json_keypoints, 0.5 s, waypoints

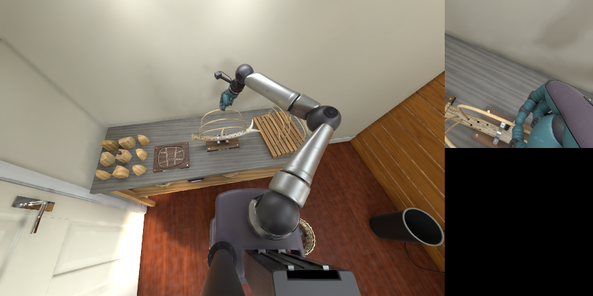R 590 161 266, -47 31 -83, 88 18 -43, 0, tips 18 36 107, 19 51 109, 7 45 63, -10 43 56, -22 41 51. Base. Head 0 60. Camera 10 153 865, 50 0 -87, 0 -100 0
{"arm": {"points": [646.3, 123.4, 365.4, 581.2, 158.8, 270.5, 598.9, 162.4, 261.9], "thumb": [17.8, 36.5, 106.5], "index": [19.0, 51.3, 108.6], "middle": [6.6, 45.2, 62.8], "ring": [-9.7, 42.7, 55.8], "little": [-21.8, 41.3, 51.0]}, "base": [0.0, 0.0, 0.000], "head": [0.001, 1.048]}

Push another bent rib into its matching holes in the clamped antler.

{"arm": {"points": [644.7, 123.8, 359.5, 580.3, 159.6, 264.3, 598.0, 163.1, 255.7], "thumb": [17.9, 41.7, 104.1], "index": [20.0, 45.8, 105.4], "middle": [6.5, 44.4, 63.4], "ring": [-9.8, 42.9, 55.7], "little": [-21.4, 41.3, 50.9]}, "base": [-0.1, 0.0, 0.000]}
